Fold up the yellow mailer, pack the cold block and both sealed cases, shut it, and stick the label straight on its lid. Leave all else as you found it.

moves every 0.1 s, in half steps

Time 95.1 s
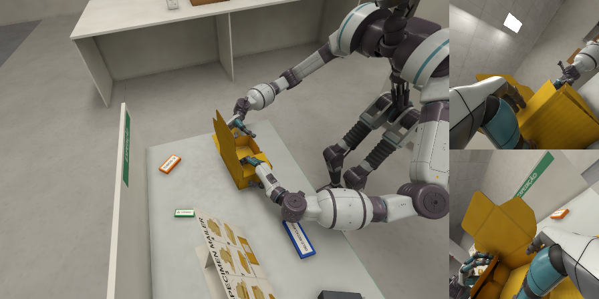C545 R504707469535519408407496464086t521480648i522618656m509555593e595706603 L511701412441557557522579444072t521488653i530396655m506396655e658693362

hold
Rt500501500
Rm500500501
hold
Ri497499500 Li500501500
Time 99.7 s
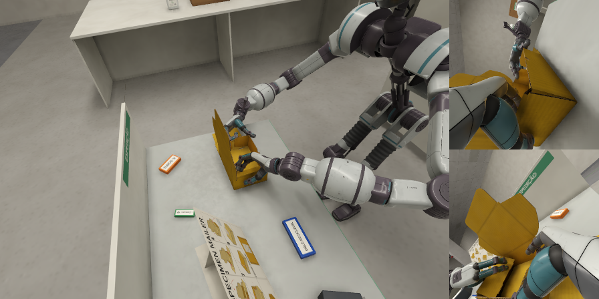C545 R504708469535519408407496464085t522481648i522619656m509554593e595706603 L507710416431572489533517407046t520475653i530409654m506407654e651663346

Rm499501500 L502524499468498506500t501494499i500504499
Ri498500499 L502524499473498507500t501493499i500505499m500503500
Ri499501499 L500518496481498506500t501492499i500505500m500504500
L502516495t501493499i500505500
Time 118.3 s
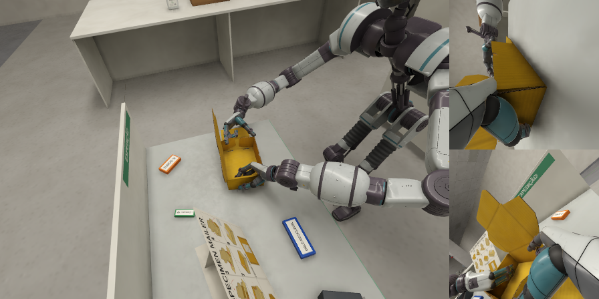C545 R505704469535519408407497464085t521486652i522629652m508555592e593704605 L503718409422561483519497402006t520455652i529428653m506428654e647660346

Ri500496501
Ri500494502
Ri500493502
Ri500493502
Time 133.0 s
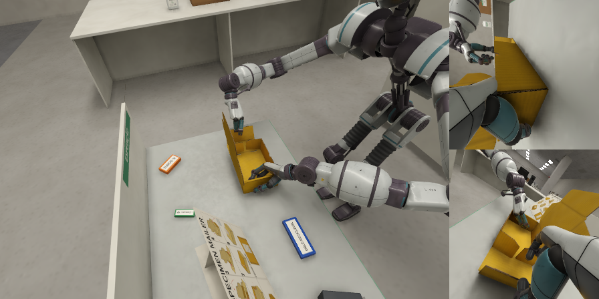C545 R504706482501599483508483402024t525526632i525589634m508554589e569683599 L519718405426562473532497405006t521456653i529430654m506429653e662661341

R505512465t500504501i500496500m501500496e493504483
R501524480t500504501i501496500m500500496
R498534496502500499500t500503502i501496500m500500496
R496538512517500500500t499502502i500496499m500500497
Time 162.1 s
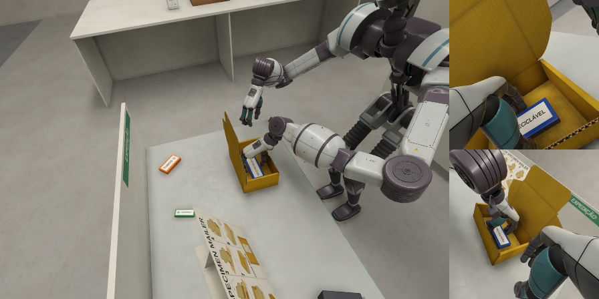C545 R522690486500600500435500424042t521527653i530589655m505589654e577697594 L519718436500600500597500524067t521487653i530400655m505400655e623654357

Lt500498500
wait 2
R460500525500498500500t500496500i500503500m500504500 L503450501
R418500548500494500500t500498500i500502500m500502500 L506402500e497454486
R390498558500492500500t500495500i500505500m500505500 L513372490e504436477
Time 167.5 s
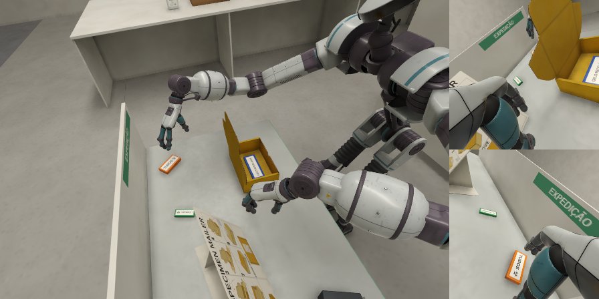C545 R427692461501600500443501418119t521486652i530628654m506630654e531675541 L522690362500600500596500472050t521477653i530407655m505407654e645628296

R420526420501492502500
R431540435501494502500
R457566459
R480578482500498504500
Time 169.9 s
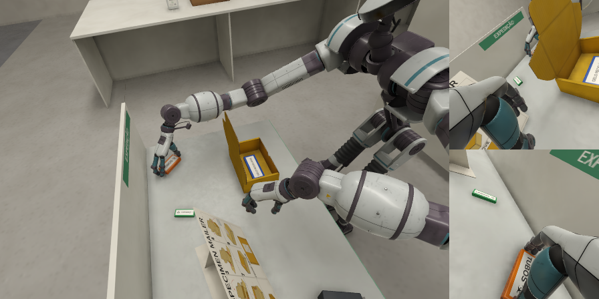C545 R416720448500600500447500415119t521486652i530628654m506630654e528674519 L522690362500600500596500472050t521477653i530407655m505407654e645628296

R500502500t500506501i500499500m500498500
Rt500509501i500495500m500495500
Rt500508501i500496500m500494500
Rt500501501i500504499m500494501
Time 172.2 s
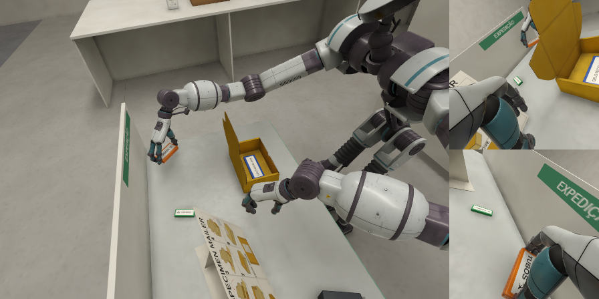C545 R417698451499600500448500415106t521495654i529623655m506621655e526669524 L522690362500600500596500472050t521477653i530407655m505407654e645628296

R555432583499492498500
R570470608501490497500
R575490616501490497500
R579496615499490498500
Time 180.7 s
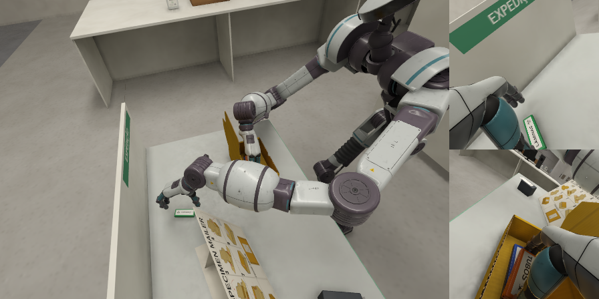C545 R518715436500600500506500400115t520491653i530626655m506627655e560706552 L442706382501600500600499491107t521506653i530378655m506378654e573643335

L498500501
hold
hold
Rt500501500i500499500m500499500 L501532493501498502500
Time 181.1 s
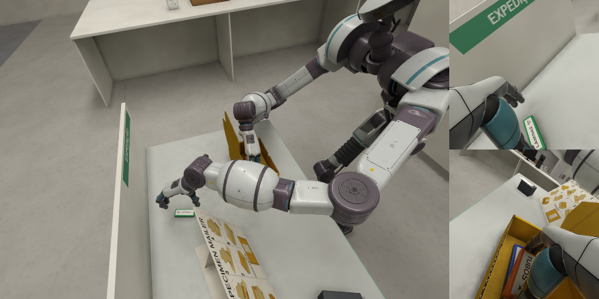C545 R518715436500600500506500400115t520491653i530626655m506627655e560706552 L441706382500600500600500491107t521506653i530378655m506378654e573643335

R500494500t501498499i500502500m500503500 L501562487501496502500
R502458499t501496499i500503499 L502576488500496500500
R503416503i500503499 L498558496t501499500m500502500
R507392523 L500534500t501495500i500503500m500505500
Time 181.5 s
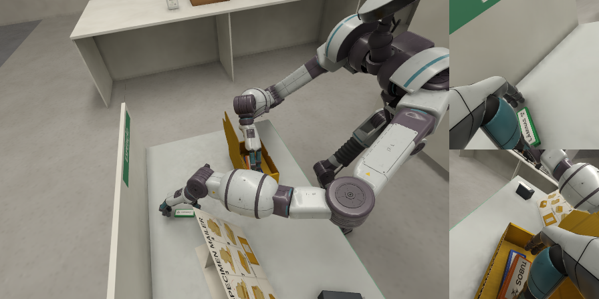C545 R519704436500600500506500400119t521487652i530628654m506629655e557703551 L441719380500600500600500493106t521505653i530378655m506379654e574649337

R510396552499502498500t500504501i499497501m500498500 L502514499
R503418587494512491500t500504501m500495500 Lt500496500i500503499m500505500
R492446618488524486500t500505501i500492501m500497500e542492593 Lt500496500i500503499m500505500
R476474637480538478500t500502500i500498500m500499500e578506613 Lt500496500i500504500m500505500
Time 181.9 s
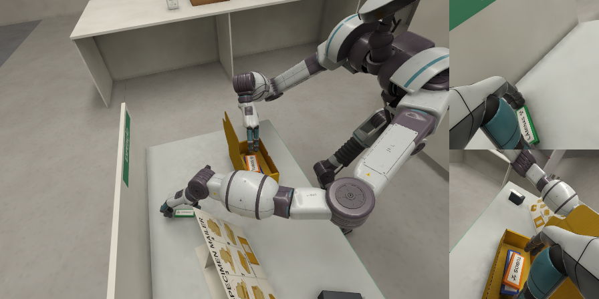C545 R519689454505600494495494400111t521492653i530622655m506626655e557698563 L441719380499600500600501493095t522499653i530383654m506384654e574650337

R465490642475548471500t500504500i500497500m500497500e599510615 Lt500496500i500506500m500505500
R459498644475552469500t500507500i500495500m500494500e607506610 Lt500496500i500506500m500505500
R459500644475554469500t500510500i500491500m500491500e611504597 Lt500496500i500505500m500505500
R461500643475554469500t500511500i500490500m500490500e612504584 Lt500496500i500506500m500505500
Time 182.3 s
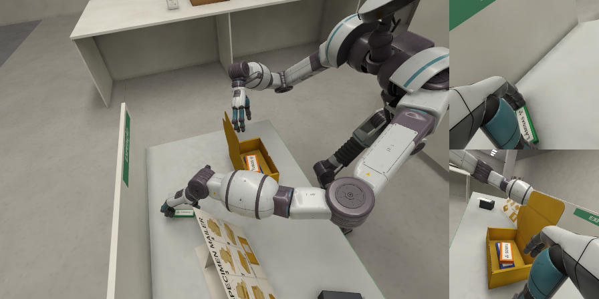C545 R512687482519594471457481412095t522501653i530615655m506619654e578700585 L441719380499600500600501493084t522494653i530390655m506389654e574650337

R461500643475554469500t500511500i500490500m500489500e610504568 Lt500496500i500506500m500505500
R462502645475554469500t500511500i500490500m500489500e604506555 Lt500501500i500501500m500505500
R466502635478550472500t500511500i500489500m500489500e591508539 Lt500499500i500501500m500500501
R478504589486532482500t500510500i500489500m500489500e558506522 Lt500492500i500505500m500501500
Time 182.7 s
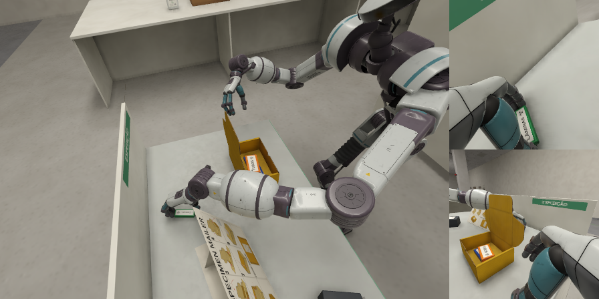C545 R505686508522582448426480436068t521514653i530602655m506605655e598702596 L441719380499600500600501494083t522495653i530392654m506391654e574650337

R491502536494514491500t500509500i500489500m500489500 Lt500484500i500510500m500503500
Rt500509500i500489500m500489500 Lt500480499i499512500m500506499
Rt500509500i500494500m500489500 Lt501482500
Rt500502500i500495500m500495500 Lt501481500i499513500m500507500
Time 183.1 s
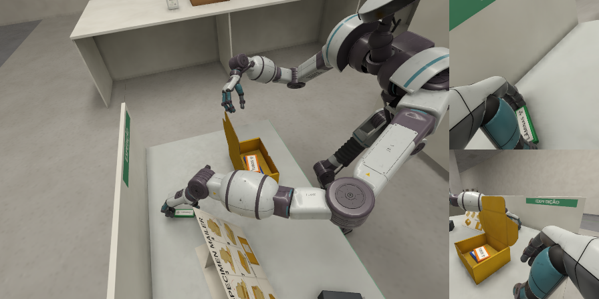C545 R504687510523581447424480438045t521525653i530590655m506591655e601702597 L441719380500600500600500493080t521492653i530392654m506392654e574650337

Rt500502500m500496500
Ri500497500m500499500
Rt500507499i500494499m500497499 L500474500e498480494
Rt500502500i500500499m500499500 L500422500e498458486
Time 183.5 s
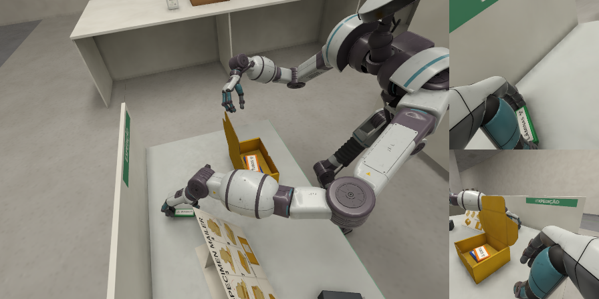C545 R504687510523582447424481438038t522528653i530585654m506588654e601702597 L441716380500600500600500494080t521493654i530393655m506392655e574649337

Rt500501500i500502500 L504376498500502500500e502440478
L516364502500504500500e508440473
L539374501500512500500e525444460
L567390501501520497500
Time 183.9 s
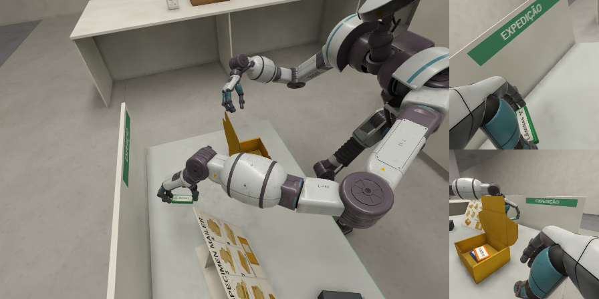C545 R504687510523581447424480438040t521528653i530589655m506588654e601702597 L447691380499600500599501488080t521493654i530393655m506392655e576637330

L591406500501526497500
L607418502501530497500
L614426503501534497500e576470437
L616430505501534497500e577468441
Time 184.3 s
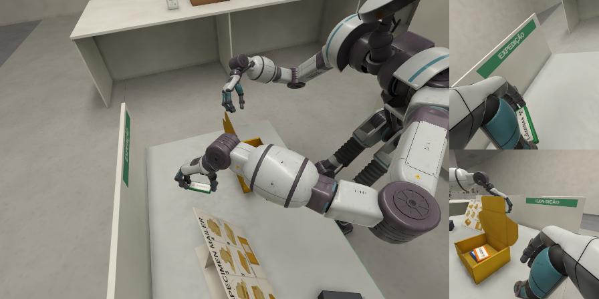C545 R504687510523581447424480438040t521528653i530589655m506588654e601702597 L468674381499600499595501468080t521493654i530393655m506392655e590631318

L616430505501534497500e576472448
L616428505501534497500e573478455
L616428505501534497500e570478461
L617432506503534497500e569476463
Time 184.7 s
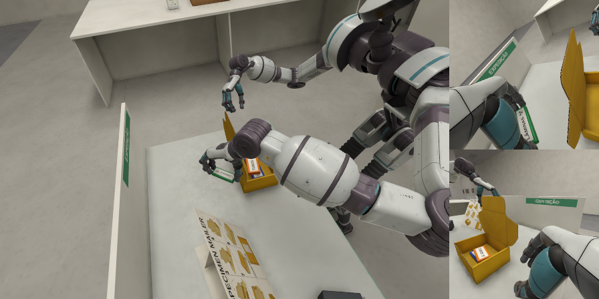C545 R504687510523581447424480438040t521528653i530589655m506588654e602702597 L492660382498600499585501447080t521493654i530393655m506392655e606626308

L619442516502536495500e566480467
L619458532500540496500e557486475
L610486553501540497500e543498483
L591524575501538497500e516512496
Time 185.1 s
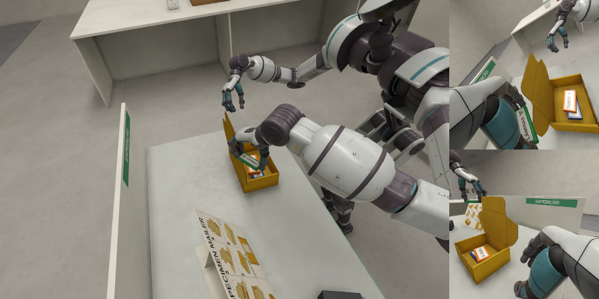C545 R504687510522582447424480438040t521528653i530589655m506588654e601702597 L515654390498600499568501426080t521493654i530393655m506392655e618623302

L567562590502534495500e488528507
L542580597501530497500e469534515
L527596599501524497500e455540523
R498500501 L520596598501522497500e447544528
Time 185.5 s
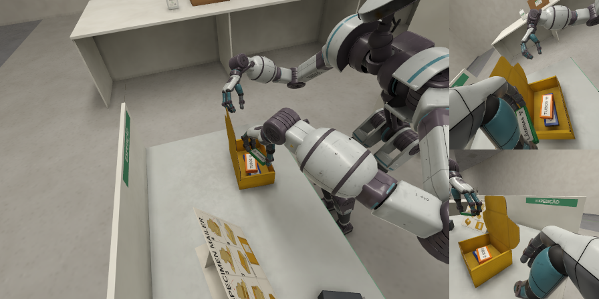C545 R504687510523582447424481438040t521528653i530589655m506588654e601702597 L523670409499600499552500415080t521493654i530393655m506392655e614629304

L518594596501520497500e446546531
L513594596502520499500e442550537
L498590596503516501500e437550543
L477584591501510502500
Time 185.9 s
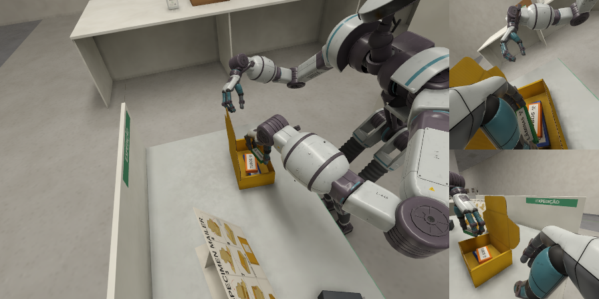C545 R504687510523582447424481438040t521528653i530589655m506588654e601702597 L524689428500600500541500409080t521493654i530393655m506392655e601639312

L467582574501506502500
L476588542
L490582513
L498566501
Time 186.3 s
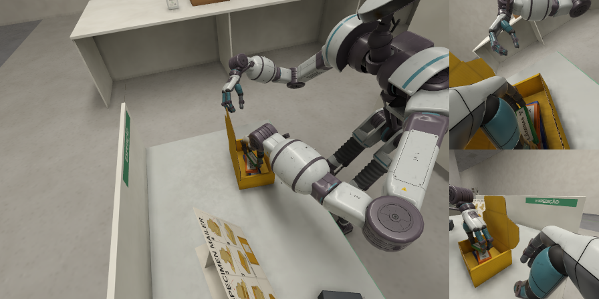C545 R504687510523582447424481438040t521528653i530589655m506588654e601702597 L520705436500600500539500408080t521493654i530393655m506392655e593648319

L500540496t501490500i500506500m500503500e506512500
L499518498t500499500i500501500m500501500e502502499
Lt500501500i500499500m500499500
hold
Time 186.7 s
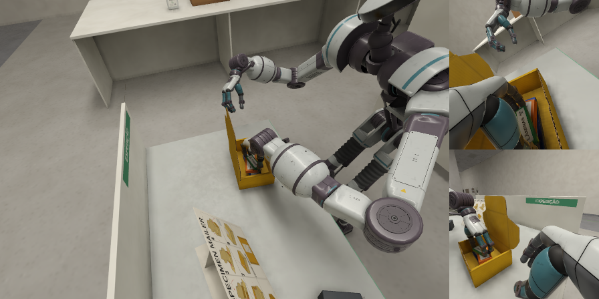C545 R504687510523582447424480438040t521528653i530589655m506588654e601702597 L520709436500600500540500408083t521495653i530392655m506391655e594650320

L500500500t500501500i500499500m500499500
Li500499500m500498500
Lt500504500i500494500m500495500
Lt500506500i500493500m500493500
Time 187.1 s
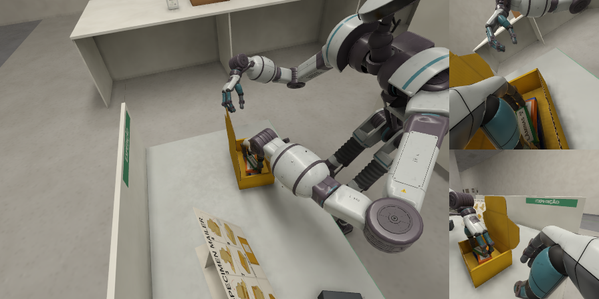C545 R504687510523582447424480438040t521528653i530589655m506588654e601702597 L520709436500600500540500408089t521497653i530388655m506388655e594650320

Lt500505500
Lt500501500
hold
Lt500499500
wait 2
L505456496
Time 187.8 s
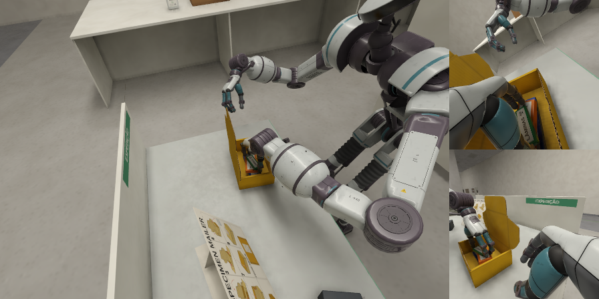C545 R504687510523582447424480438040t521528653i530589655m506588654e601702597 L520709436500600500540500408096t521500653i530384655m506384655e594650320

L511416489
L523396471
L533414459499500498500e533450465
L522446465
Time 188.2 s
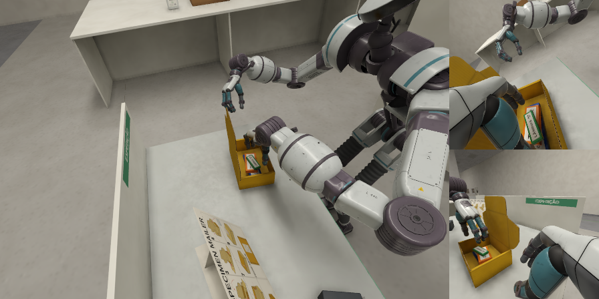C545 R504687510523581447424480438040t521528653i530589655m506588654e601702597 L525690430499600500540500408096t521500653i530384655m506384655e598642314

L508478484
hold
hold
hold
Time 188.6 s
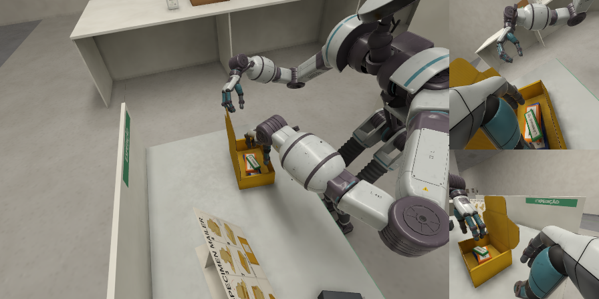C545 R504687510523582447424480438040t521528653i530589655m506588654e601702597 L525689429500600500540500408096t521500653i530384655m506384655e600640313

B496501499
B486506494
B471513488
B457519482
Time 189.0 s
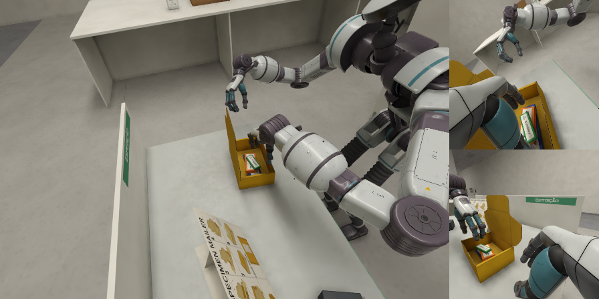C545 R511688512522581446423481440040t521528653i530589655m506588654e608702597 L531690431501600500538500407096t521500653i530384655m506384655e602640313

B448523479
B446524478
B449523480
B459518483
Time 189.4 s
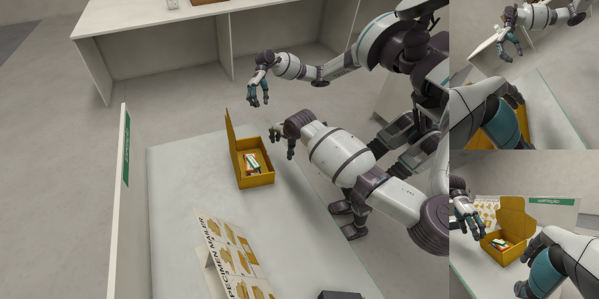C545 R539686516518582445419480444040t521528653i530589655m506588654e639702596 L553689434500600500532500405096t521500653i530384655m506384655e616640313

B472512488
hold
hold
hold
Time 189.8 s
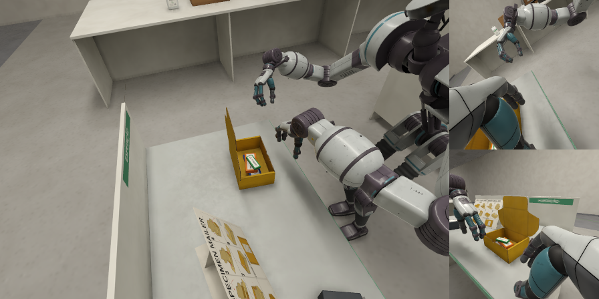C545 R544687518517582445418480446040t521528653i530589655m506588654e650702595 L558689435500600500531500405096t521500653i530384655m506384655e621640313

hold
hold
hold
hold
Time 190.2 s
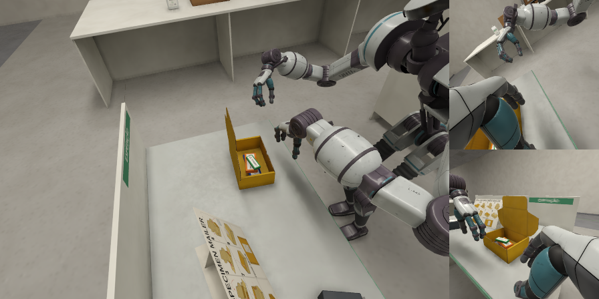C545 R544686518517582445419480445040t521528653i530589655m506588654e649702595 L557689435500600500531500405096t521500653i530384655m506384655e620640313

hold
hold
hold
hold
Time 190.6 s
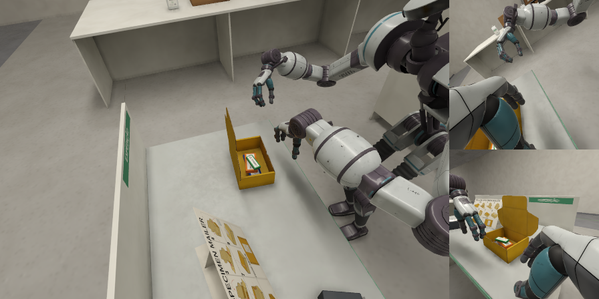C545 R544687518517582445418480445040t521528653i530589655m506588654e649702595 L557689435500600500531500405096t521500653i530384655m506384655e620640313

R459486478493512494500t500502500i500498500 L470458495505470507500t500497500i500503500m500503500
R418474458487526488500t500506499i500495499m500498499 L439418493508440514500t500494500i500507500m500506500
R393466444482532483500t500501500i500499500m499500500 L420394489512424519500t500491500i500510500m500509500
R393468444482534483500t500507499i500495499m500497499e418512447 L420398489512424519500t500490500i500511500m500511500
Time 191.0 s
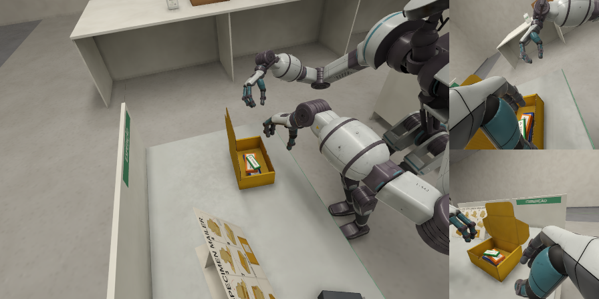C545 R528682509515575435409484461035t521531653i530586654m506587654e638702591 L545674434491600504565509424081t521493653i530393655m506391655e621636312

R395468443481534486500t500499500i500500501m500500501 L421394491512424519500t500489500i500511500m500511500
R397466443481534486500t500501500i500498500m500496500 L422392493510424520500t500490500i500510500m500511500
R395468443483534485500t500504500i500497500m500499500 L420394496510422520500t500490500i500510500m500511500e440472544
R393466444483534485500t500499501i500498500m500499500 L419396496510422520500t500491500i500505500m500511500e431464554
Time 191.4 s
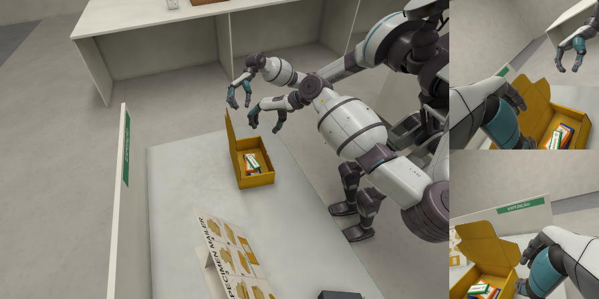C545 R507675497507565424402492484029t522534653i529582654m506585654e621704579 L529653432478597503592522468055t521481653i530405655m506405655e613631317

R394468442481536486500i501500500 L414400496508424520500t500491500i500506500m500511500
R403468447484534487500t500506499i500495499m500496500 L409408500508428520500t500491500i500506500m500506500
R437480463491522493500t500501500i500499500m500499500 L396448516504446516500t500490500m500506500e420478589
Rt500503500i500499500 L393488528502468510500t500497500i500505500e432490584
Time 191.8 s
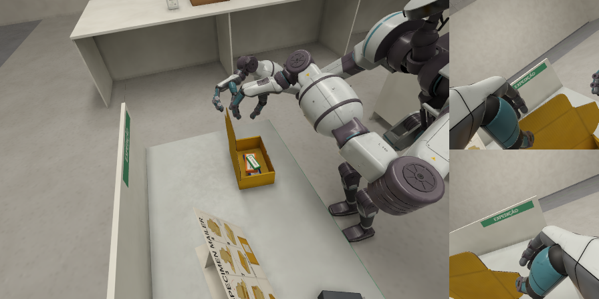C545 R491669488499558418400500501025t522536653i530580654m506583654e608703566 L509639433468595497594533510036t522470654i530412655m506415655e597625332

R496500500t500497500i500503500m500499500 L426510526498484505500t500496500i500505500
Rt500498500i500502500 L470506512t500497499i500503499m500502499
R502498499498502501500 Lt501488497i500507498m500504498
Lt500499500i500501500m500501500
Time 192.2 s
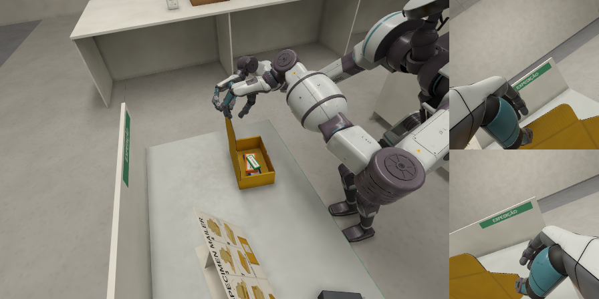C545 R490669488497557418400499502028t521534653i530582654m506582654e608703566 L502640435466594495593534514024t522463652i530418653m506419654e592625339

Lt500495499i500504500m500502500
Lt500491498i500507499m500503499
Lt499504501i500499501m500498501
R499500503 L497502503m500497501
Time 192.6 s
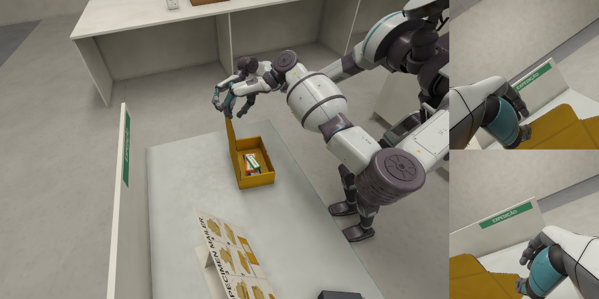C545 R490669488497557418400499503028t521534653i530582654m506582654e608704565 L502640436466594494593534514021t521461652i530420654m506419654e592625339

hold
R500500500 Li500498500
hold
hold
L492518497
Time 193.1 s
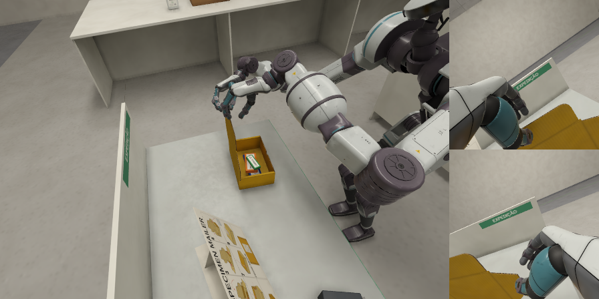C545 R490669488497557418400499503028t521534653i530582654m506582654e608704565 L502640436466594494593535514030t521467653i530417655m506417655e592625339

L483534494
L477546492502502499500
L478540494t501497500i500502500m500502500
L487526494t501494500i500505500m500506500
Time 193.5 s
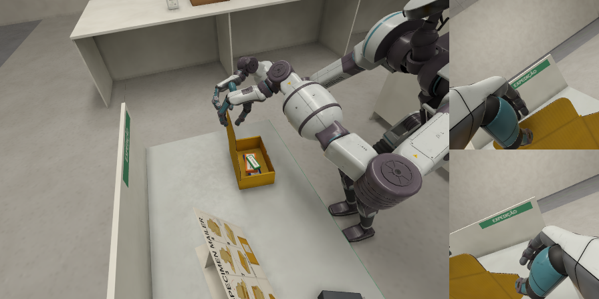C545 R490669488497557418400499503028t521534653i530582654m506582654e608704565 L498648434466594495593534513028t521466653i530418655m506418655e592630339

hold
Lt500495500i500505500m500506500
Lt500495500i500505500m500506500
Lt500495500i500505500m500506500
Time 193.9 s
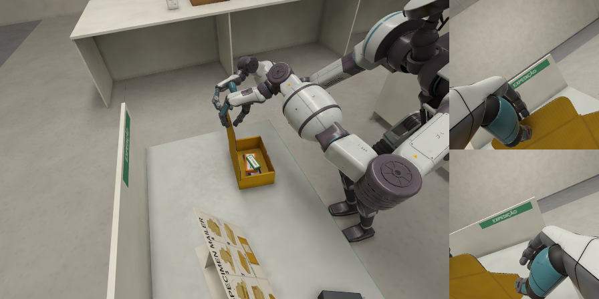C545 R490669488497557418400499503028t521534653i530582654m506582654e608704565 L498649434466594496593534513014t522459653i530424655m506426655e592631339

L499502498t500495500i500505500m500506500
Lt500495500i500505500m500506500
L500500500t500495500i500505500m500506500
Lt500495500i500506500m500505500
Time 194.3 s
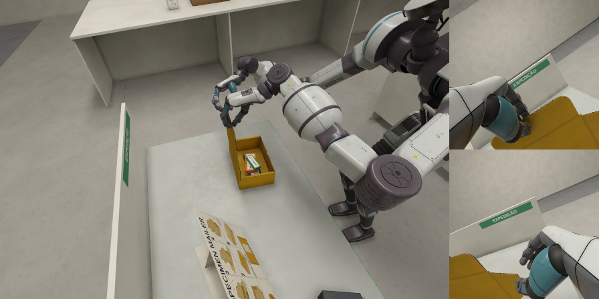C545 R490669488497557418400499503028t521534653i530582654m506582654e608704565 L498649434466594496593534513002t522454654i530430655m506432655e593631339

L503500501499500503500t500499500i500506500m500501499
L518504501497500514500t500493498i500504499m500504498e508502488
L536510505496500528500t502481493i500510495m501507496e516514481
L548518506494500539500t503470487i499517491m501511494e523530476
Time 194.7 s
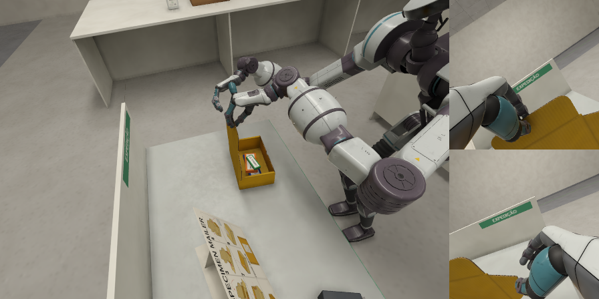C545 R490670488497557418400499503028t521534653i530582654m506582654e608704565 L502649435455589494588546513000t522452653i530433654m506433655e594632336

L551526508493500546500t504468486i499519491m501512494e524546479
L548538506491498553500i499520491m501513494e526560483
L545552505492498559500t504471487e528572489
L536568505491500562500t504471487e526580496
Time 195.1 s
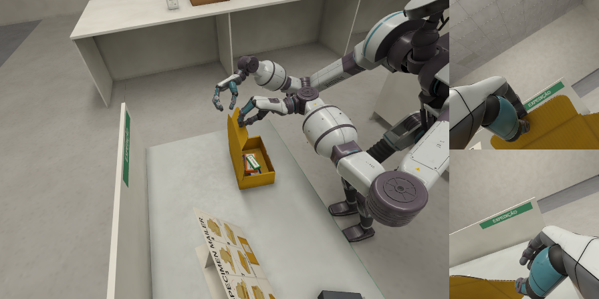C545 R491669489497557418400499503028t521534653i530582654m506582654e608704565 L511653436424565489564576510000t521449652i527432654m507432655e599642333

L527580502490500560500e525584503
L513586499492500555500e520582511
L502582499492498551500e515570516
L493578499494498543500e509560522
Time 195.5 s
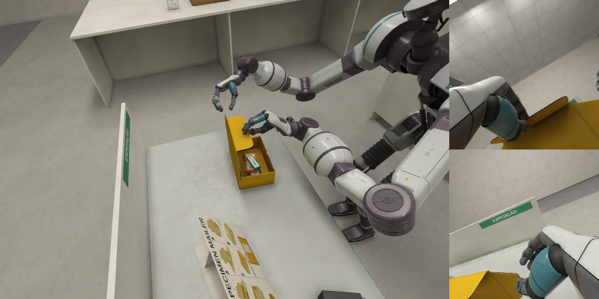C545 R490669488497557418400499503028t521534653i530582654m506582654e608704565 L513666437406531486531595505000t521451653i526433654m507432655e603657334

L486572497494500537500t504469486i502519492m500513494e504550526
L474568495496500528500e500542526
L467566494498500520500e497536525
L474550495499500509500
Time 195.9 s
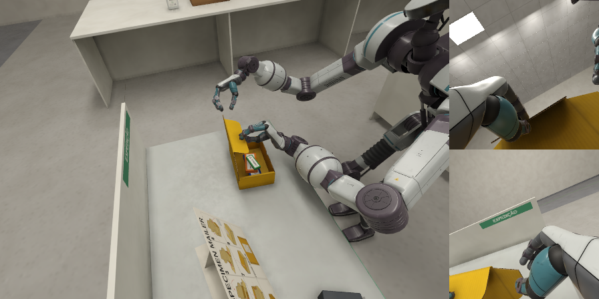C545 R491669488497557418400499503028t521534653i530582654m506582654e608704565 L508673436401508485508600501002t521452653i526431655m507428656e603665340

L486536497
hold
hold
hold
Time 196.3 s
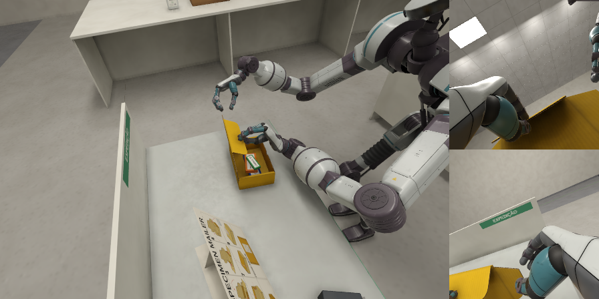C545 R491669488497557418400499503028t521534653i530582654m506582654e608704565 L508674436401506485506600501003t521452653i526430655m506427657e602666341

hold
Lt502483494i502512496m500510497
Lt500499500i500501500m500501500
Lt500501500i500499500m500499500
hold
